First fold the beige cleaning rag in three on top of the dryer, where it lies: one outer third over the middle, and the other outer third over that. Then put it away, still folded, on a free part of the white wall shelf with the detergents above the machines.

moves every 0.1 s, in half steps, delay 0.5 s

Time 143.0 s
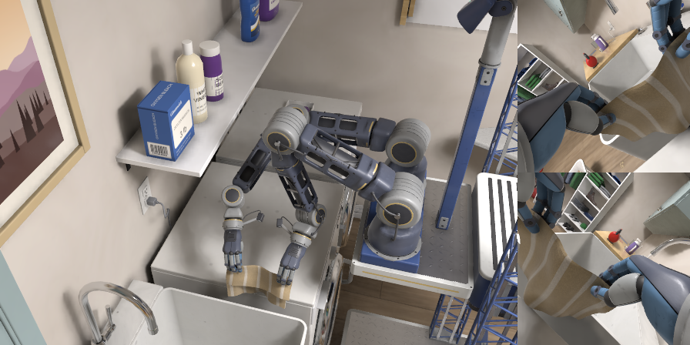C539 R487810515511593466484468406000t514535603i518548605m504547604r489544602e534738606 L521811504476595479532528590000t513464602i517452605m503451605r489456603e522697536

R511540531491500504500 L511542531489500502500
R515538541488500503500 L515538541488500503500
R516536549488500503500 L518536548486500504500
R517532551488500503500 L517534551487500506500e515554548
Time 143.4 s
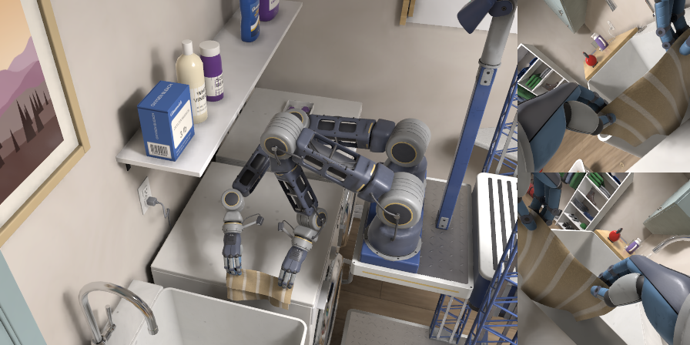C539 R487818517510592463485465408000t514535603i518548605m504547604r489544602e535746607 L522818506475594476531531590000t513464602i517452605m503451605r489456603e520706541

R516530549488500503500 L517530551491500504500e515550538
R516528547491500504500 L518528548492500503500
R516524542492500503500 L515524545492500503500
R514520539492500503500 L513518537492500503500
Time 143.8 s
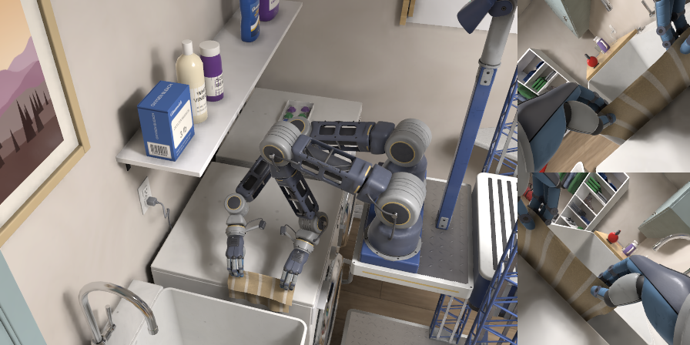C539 R489827525508589456486457411000t514535603i518548605m504547604r489544602e541758614 L524827514473591468530540586000t513464602i517452605m503451605r489456603e522720552

R509512532 L510512529
R507506522 L508508523
R505502511 L505502511500500500500
hold
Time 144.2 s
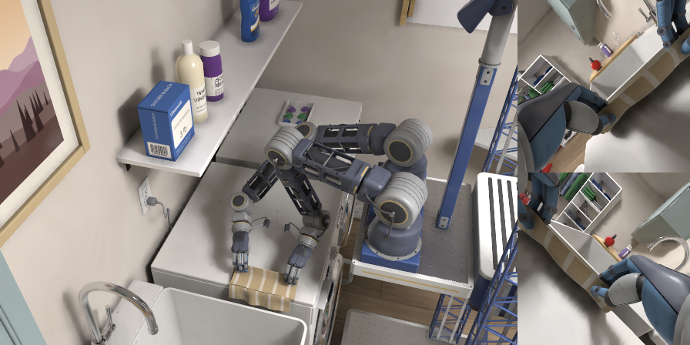C539 R492832534506586449487450414000t514535603i518548605m504547604r489544602e549767621 L527833523470588462529546584000t513464602i517452605m503451605r489456603e526730560

R502498499
L502498499500500500500
hold
hold
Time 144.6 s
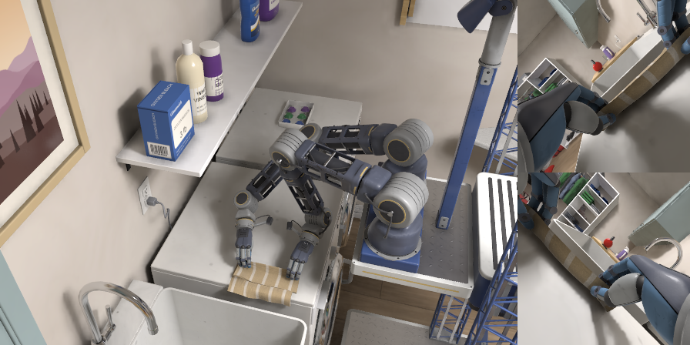C539 R494835540505584447487448416000t514535603i518548605m504547604r489544602e552769623 L529836529470586460529549582000t513464602i517452605m503451605r489456603e528733564

hold
R501498497
hold
hold
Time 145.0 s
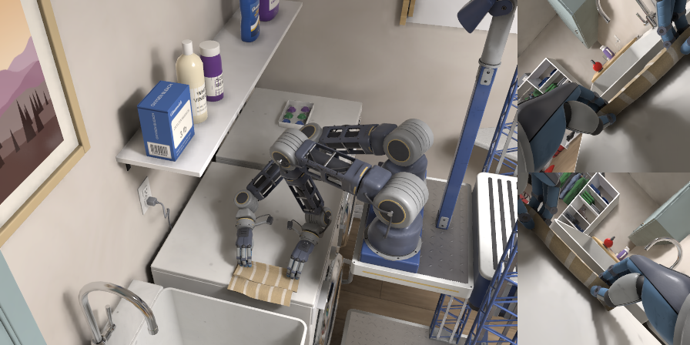C539 R494835541505585447487448416000t514535603i518548605m504547604r489544602e552769623 L529836529470586459529549582000t513464602i517452605m503451605r489456603e528732564

hold
hold
hold
R501492494t500515494 L501494494
R500488493t500510496i499493497m500499499r500502500 L499488491t501493497i500506498m500503498r500498500
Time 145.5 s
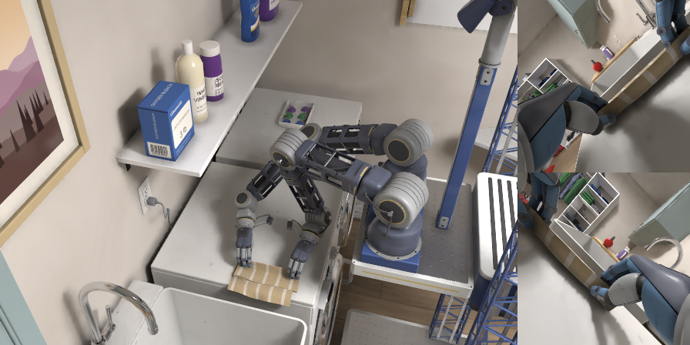C539 R494835540505585447487448416000t514535603i518548605m504547604r489544602e552769623 L529836529470586459529549582000t513464602i517452605m503451605r489456603e528732564

R501490497t499496500i500503499m500506500r501508500 L501490497t500506501i500497500m500495500r500492500
R503496505t498491501i500505500m500506501r501510500 L503498505t499511502i500494500m500494500r501492499
R506500513502500499500t498481502i500514500m500514501r501512500 L508500512502500499500t499520502i500486500m500487500r501485500
R508498516503500498500m500510501r500509500 L508498516504500499500t499515501i500489500m500490500r500488500
R508494516508500497500t500491500i500508500r500508500 L507494517508500497500i500493500m500494500
R505490516512500497500t500497500i500502500 L505488516512500497500
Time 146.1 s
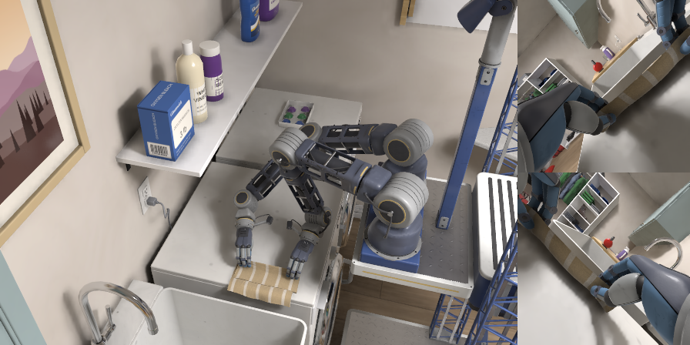C539 R493834540505585447487448416002t514535603i517549605m504549604r489547603e551768623 L529834529470586459529549582001t513465602i518451605m503451605r489453603e527731563

R504480509518500495500 L506480508518500495500t500501500
R504474502523500495500 L504474502522500493500
R502480499515500497500 L502482499514500496500
hold
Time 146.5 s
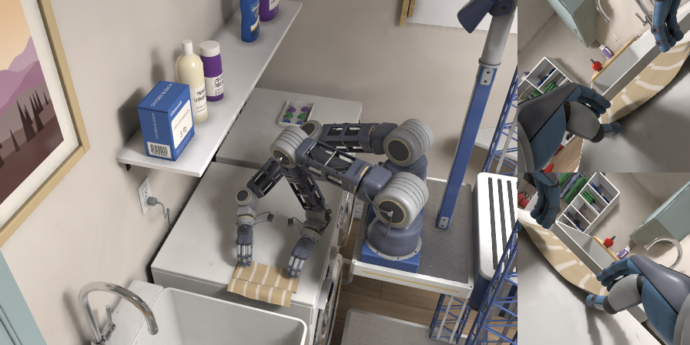C539 R495833544507587451486452413032t512518604i517562605m504561605r490560603e552765625 L530834532471588463530545584032t512483604i518438605m503439605r489438602e528730564

L502498499
hold
R502498499
R501496497503500498500 L501496497504500499500
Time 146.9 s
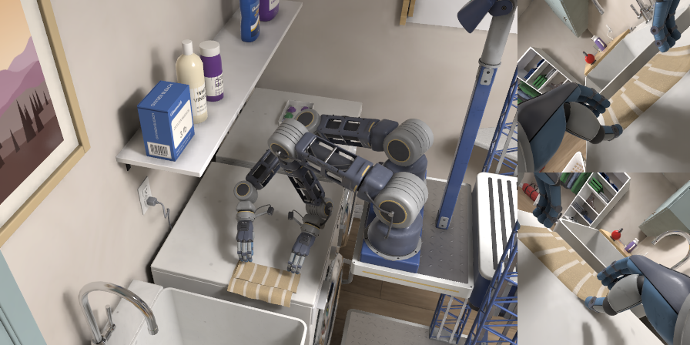C539 R495830545509592461485463408032t512517605i517562605m504562605r490562603e548754626 L531830534474593474531534589033t512484604i518438605m503439605r489438602e526721560

R498486487516500495500 L496486486517500496500
R496474472528498491500 L491476472528500491500e474444436
R490476459534500490500 L489476457534500490500e470438414
R486484449537500490500 L488484448534500490500e469442406
R486492442535500491500 L487492444534500490500e471458394
